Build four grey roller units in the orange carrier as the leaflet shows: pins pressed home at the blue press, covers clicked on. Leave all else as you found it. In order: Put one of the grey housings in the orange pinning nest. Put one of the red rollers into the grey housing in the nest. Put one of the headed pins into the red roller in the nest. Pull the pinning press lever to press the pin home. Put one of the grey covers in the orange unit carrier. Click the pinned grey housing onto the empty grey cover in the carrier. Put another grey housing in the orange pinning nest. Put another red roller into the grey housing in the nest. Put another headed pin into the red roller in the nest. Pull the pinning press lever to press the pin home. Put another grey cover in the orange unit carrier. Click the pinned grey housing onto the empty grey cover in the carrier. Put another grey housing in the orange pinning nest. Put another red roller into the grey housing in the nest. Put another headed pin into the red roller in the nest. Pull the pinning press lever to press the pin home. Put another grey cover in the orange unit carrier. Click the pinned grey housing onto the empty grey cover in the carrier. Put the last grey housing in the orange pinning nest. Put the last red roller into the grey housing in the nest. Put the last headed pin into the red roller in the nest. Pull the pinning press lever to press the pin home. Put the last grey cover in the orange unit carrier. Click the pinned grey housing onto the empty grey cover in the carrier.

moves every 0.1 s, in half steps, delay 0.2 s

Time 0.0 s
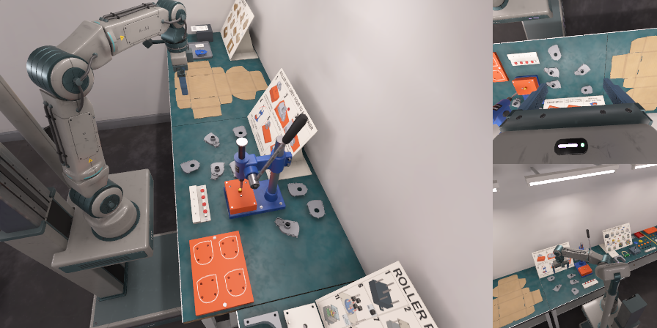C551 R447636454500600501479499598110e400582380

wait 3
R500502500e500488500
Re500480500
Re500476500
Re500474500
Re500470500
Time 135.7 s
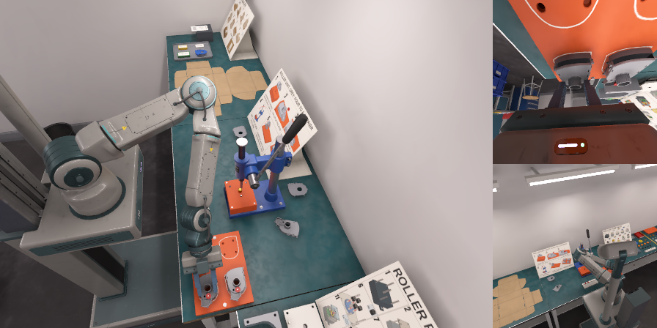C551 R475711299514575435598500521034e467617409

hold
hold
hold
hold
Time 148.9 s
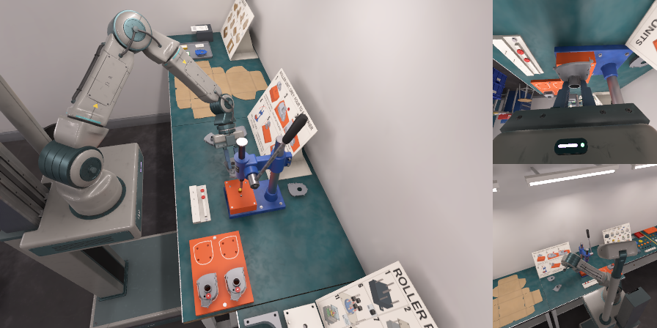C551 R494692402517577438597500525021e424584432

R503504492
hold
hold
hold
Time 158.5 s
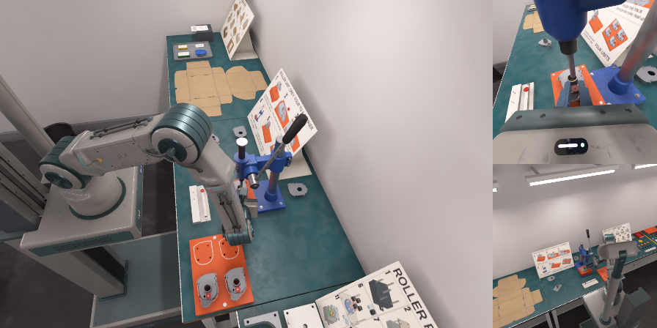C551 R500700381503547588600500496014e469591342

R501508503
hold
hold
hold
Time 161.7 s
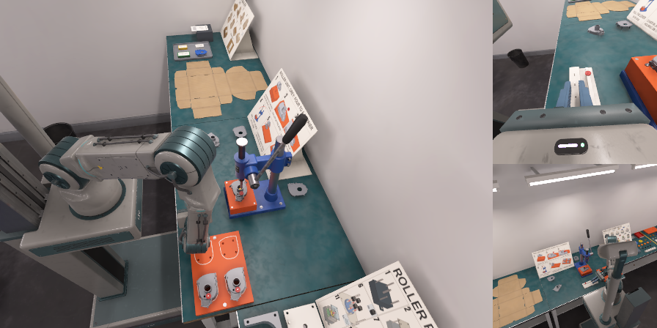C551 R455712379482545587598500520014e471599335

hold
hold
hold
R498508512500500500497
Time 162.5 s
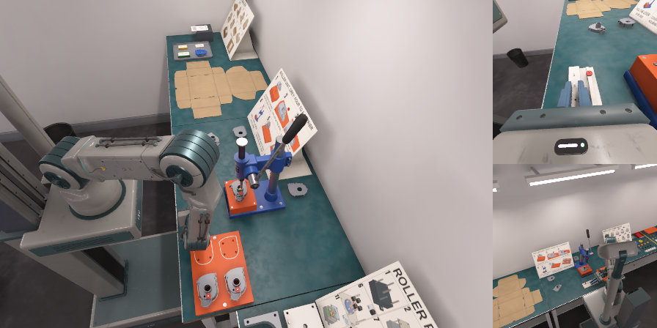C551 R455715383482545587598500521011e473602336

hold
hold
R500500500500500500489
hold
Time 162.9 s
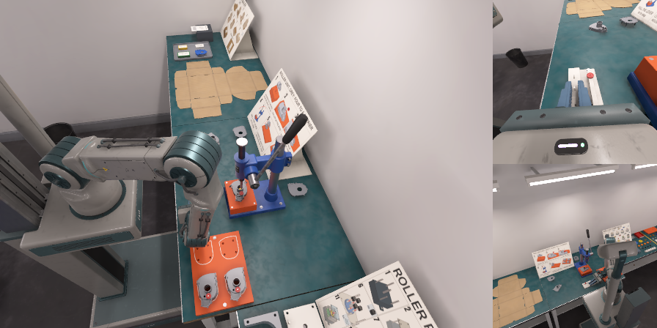C551 R454717386482545587598500521011e474603336

hold
hold
hold
hold
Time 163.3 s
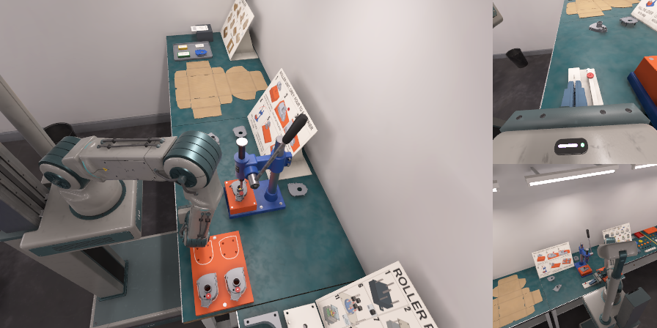C551 R454717386482545587598500521002e474603336

hold
hold
hold
hold
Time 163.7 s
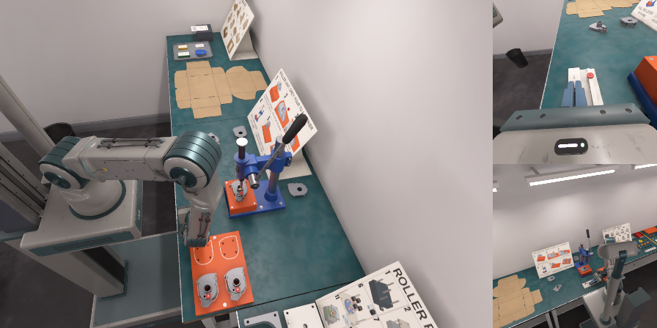C551 R454717386482545587598500521002e474603336

hold
hold
R500484500
R503464499500502500500
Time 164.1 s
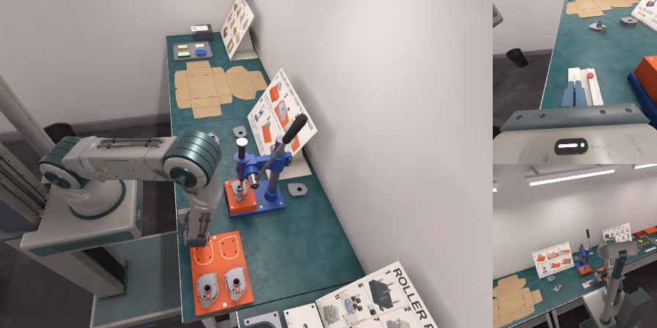C551 R454717386482545587598500521002e474603336

R511448493501504498500
R525440486501506496500
R549438471501510496500
R573442459501514496500
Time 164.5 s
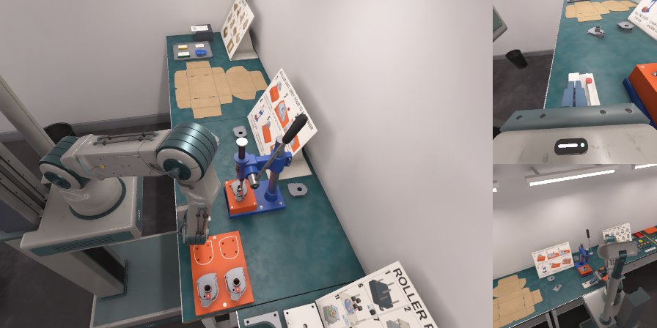C551 R455710385483545588598499519002e471596337

R590454448502516494500
R600466448502518494500
R608476455501518498500
R611482466499516502500e506506502
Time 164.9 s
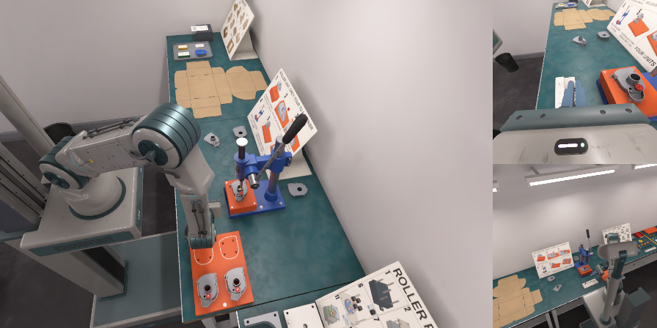C551 R467699379491545589599496512002e464585335

R601494493500512504500e516516514
R587506519499510508500
R557514542
R527518555
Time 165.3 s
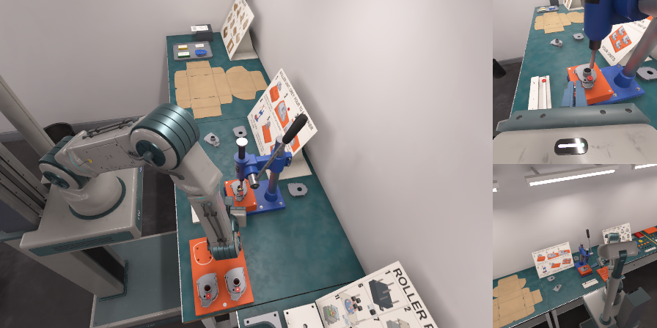C551 R492694371502545589600497500002e465586335

R507516550500502500500
R501510537
R499506519
hold
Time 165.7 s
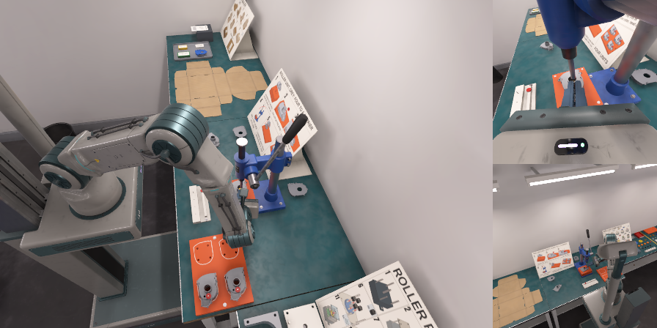C551 R500697379503545589600499497002e468589340

hold
hold
R500500500
hold
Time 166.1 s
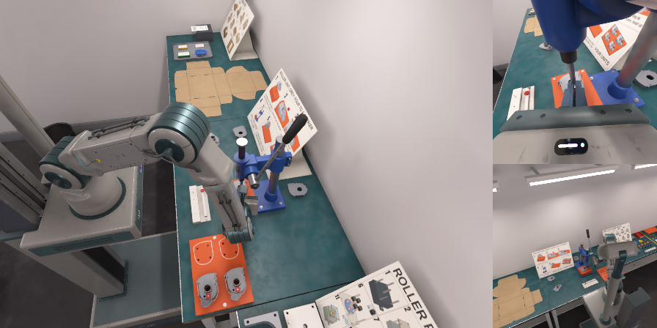C551 R500698383503545589600500496002e468589341

R500504500
R500508500
hold
hold
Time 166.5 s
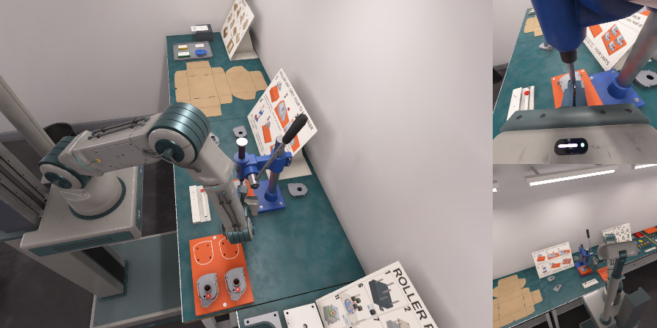C551 R500698383503545589600500497002e469590341

hold
R499500502498496499500
R499502502496492499500
R500504500
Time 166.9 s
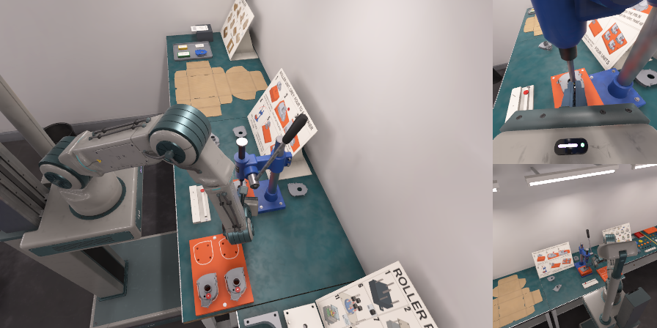C551 R500699383503545589600500496002e469590341

R500506500
hold
hold
hold
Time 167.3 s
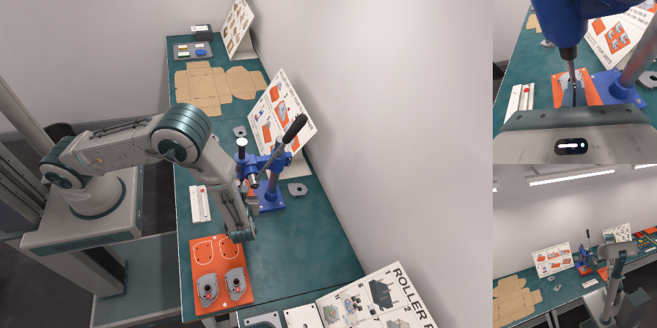C551 R500699383500546589600499500002e469591342

R500500500
R500496500
hold
hold
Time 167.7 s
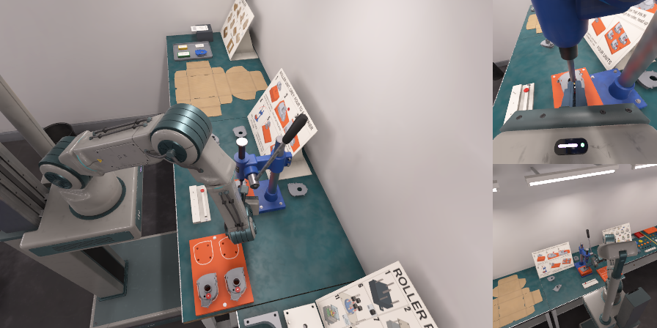C551 R500699383500546589600499500002e469591342

R500500500500502500500
R500500500499506502500
R500502500
R498504499
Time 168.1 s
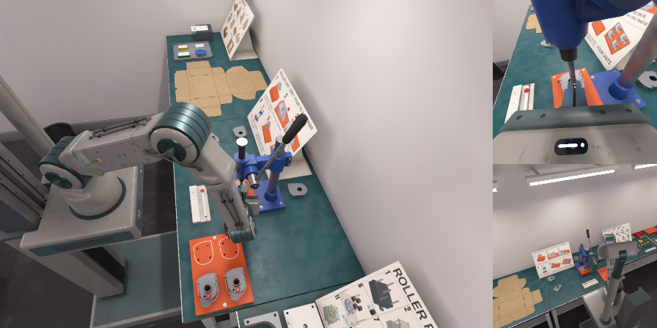C551 R500699383501547588600499500002e469590342

R500504500
R500502500
R500502500498500499500
hold
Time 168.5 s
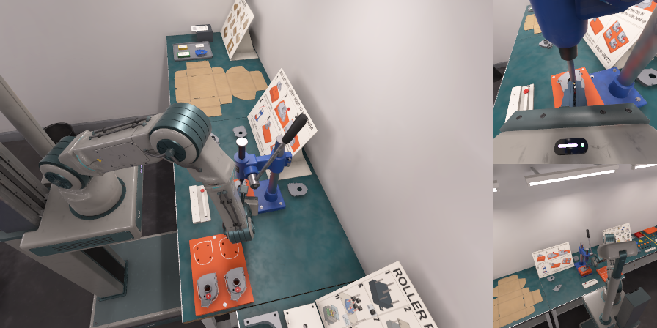C551 R500699383502547588600500497002e469590342

hold
R500498500
R500496500
hold
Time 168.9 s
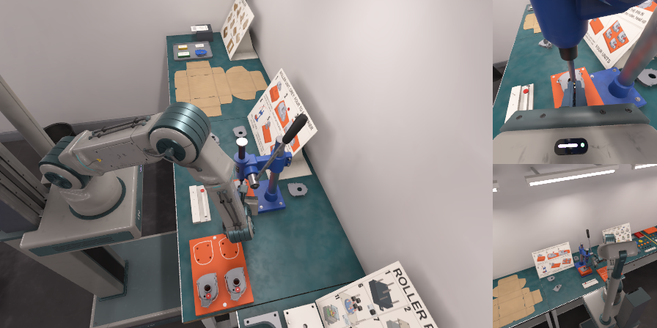C551 R500699383503547588600499497002e469590342

hold
R500500500500502500500
R500500500498504499500
R500502500
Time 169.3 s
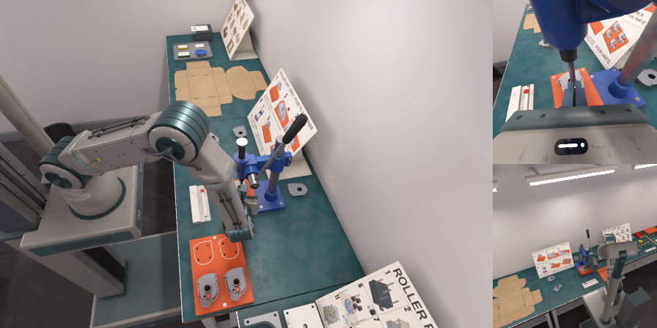C551 R500699383503547588600499497002e469589342

R500506500
hold
hold
hold
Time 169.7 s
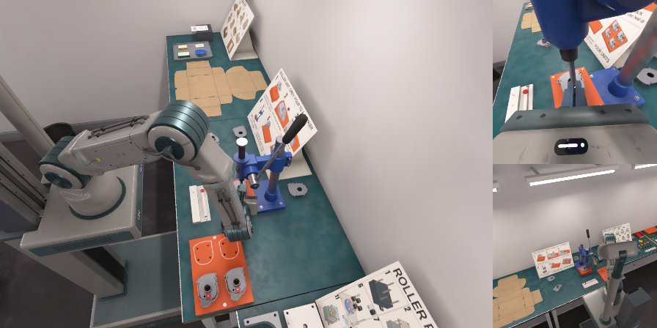C551 R500699383504548588600499496002e468589342

R500500500
R500496500
hold
hold
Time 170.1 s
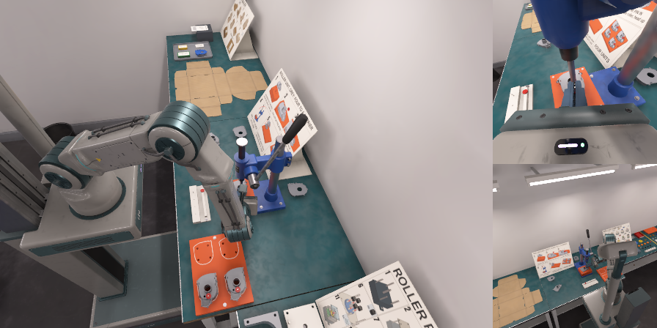C551 R500699383504548588600499496002e468589342

R501500498504500501500
R501500498508502501500
R501502498
R500504500
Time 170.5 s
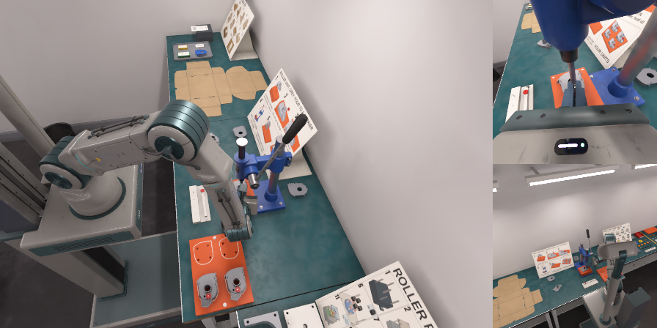C551 R500699383504548588600499496002e468589342

hold
R500502500
hold
hold
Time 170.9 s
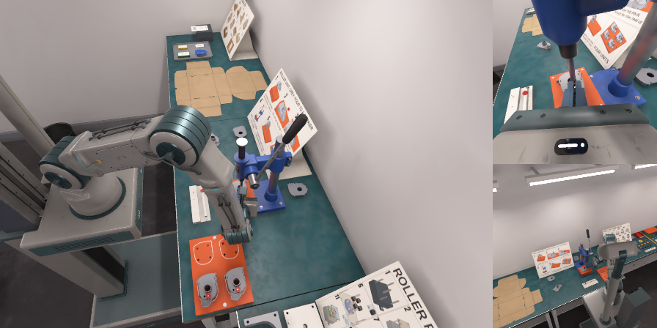C551 R500700383505545589600500495002e469591341

hold
R500500500500500500510
hold
hold
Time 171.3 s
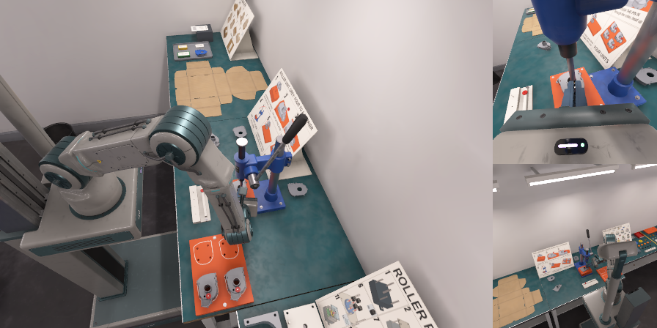C551 R500700383505545589600500495002e469591341

hold
hold
hold
hold
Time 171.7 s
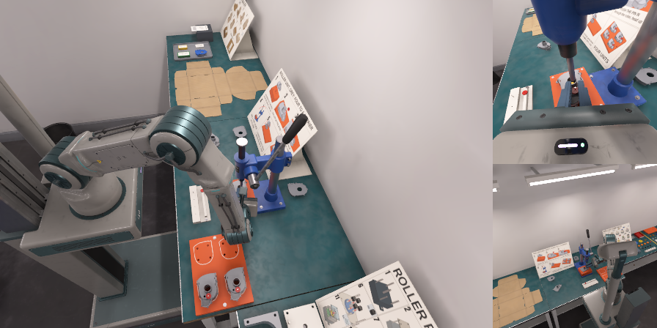C551 R500700383505545589600500495012e469591341

hold
hold
hold
hold
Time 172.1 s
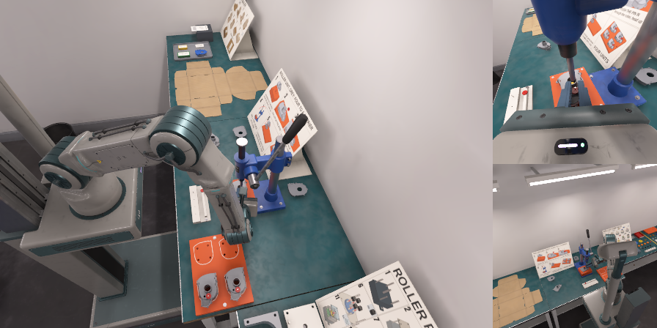C551 R500700383505545589600500495012e469591341

hold
hold
hold
hold
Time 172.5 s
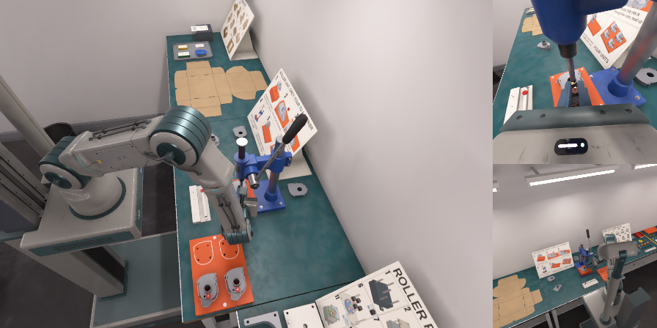C551 R500700383505545589600500495012e469591341

hold
hold
hold
hold
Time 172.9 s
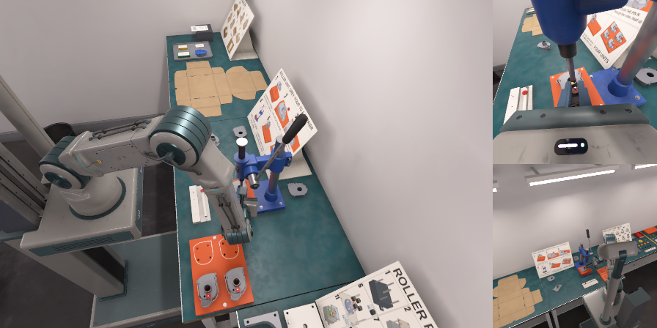C551 R500700383505545589600500495012e469591341

hold
hold
hold
hold
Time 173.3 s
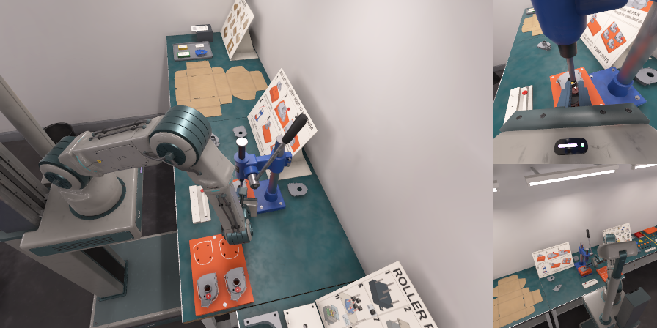C551 R500700383505545589600500495012e469591341

hold
hold
hold
hold
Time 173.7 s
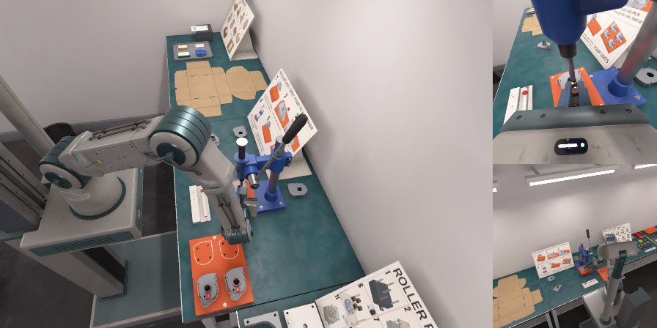C551 R500700383505545589600500495012e469591341

hold
hold
hold
hold
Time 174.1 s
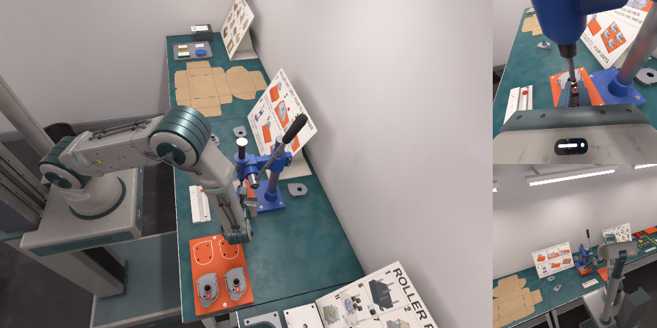C551 R500700383505545589600500495012e469591341

hold
hold
hold
hold
